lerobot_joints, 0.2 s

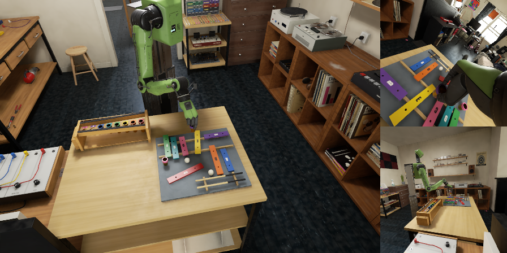R joints 5 15 113 -83 26, 497 -261 170, 1 1 -100, 92 -38 0, 13, tips 16 27 124, 15 66 125, 6 44 63, -10 42 56. Torso joints 843. Base. Camera 1130 -896 981, -53 51 -68, 72 69 -3
{"j1.pos": 5.1, "j2.pos": 14.9, "j3.pos": 112.8, "j4.pos": -83.5, "j5.pos": 26.0, "grip.pos": 14, "thumb_x.pos": 15.5, "thumb_y.pos": 27.0, "thumb_z.pos": 123.9, "index_x.pos": 14.9, "index_y.pos": 66.3, "index_z.pos": 125.2, "middle_x.pos": 6.3, "middle_y.pos": 44.5, "middle_z.pos": 62.9, "ring_x.pos": -9.8, "ring_y.pos": 42.4, "ring_z.pos": 56.0, "t1.pos": 842.9, "forward.pos": 0.0, "left.pos": 0.0, "turn_left.pos": 0.0}

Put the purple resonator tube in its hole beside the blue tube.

{"j1.pos": 7.0, "j2.pos": 20.1, "j3.pos": 113.9, "j4.pos": -89.1, "j5.pos": 34.3, "grip.pos": 0, "thumb_x.pos": 20.3, "thumb_y.pos": 67.6, "thumb_z.pos": 104.1, "index_x.pos": 22.8, "index_y.pos": 26.8, "index_z.pos": 104.3, "middle_x.pos": 6.3, "middle_y.pos": 44.7, "middle_z.pos": 62.7, "ring_x.pos": -9.8, "ring_y.pos": 42.7, "ring_z.pos": 55.7, "t1.pos": 842.9, "forward.pos": 0.0, "left.pos": 0.0, "turn_left.pos": 0.0}
